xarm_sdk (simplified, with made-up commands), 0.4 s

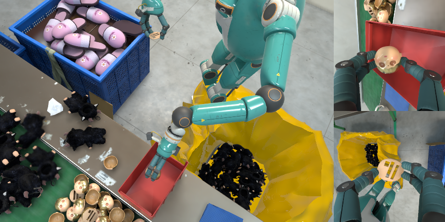R 472 161 1055, -9 30 -95, 68 -68 -27, 45, tips 0 -30 144, 12 32 146, -12 31 146. L 557 660 893, 47 48 -74, -44 -59 -67, 44, tips 0 29 145, 12 -32 146, -12 -31 146. Camera 616 922 1824, -14 -47 -87, -98 18 6
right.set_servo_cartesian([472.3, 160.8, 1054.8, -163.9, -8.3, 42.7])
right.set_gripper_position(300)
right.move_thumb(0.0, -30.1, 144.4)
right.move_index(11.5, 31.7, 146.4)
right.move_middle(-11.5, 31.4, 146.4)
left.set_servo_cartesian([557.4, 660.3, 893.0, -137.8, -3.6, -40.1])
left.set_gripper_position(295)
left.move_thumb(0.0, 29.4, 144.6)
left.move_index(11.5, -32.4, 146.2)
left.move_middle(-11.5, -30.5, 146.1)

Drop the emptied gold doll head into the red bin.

right.set_servo_cartesian([473.2, 157.9, 1054.4, -163.7, -8.4, 42.6])
right.set_gripper_position(200)
right.move_thumb(0.0, 10.0, 125.8)
right.move_index(11.5, -2.8, 133.6)
right.move_middle(-11.5, -2.1, 134.4)
left.set_servo_cartesian([555.9, 659.0, 853.3, -137.7, -3.1, -40.1])
left.set_gripper_position(195)
left.move_thumb(0.0, -9.2, 126.0)
left.move_index(11.5, 3.3, 132.4)
left.move_middle(-11.5, 2.3, 134.2)
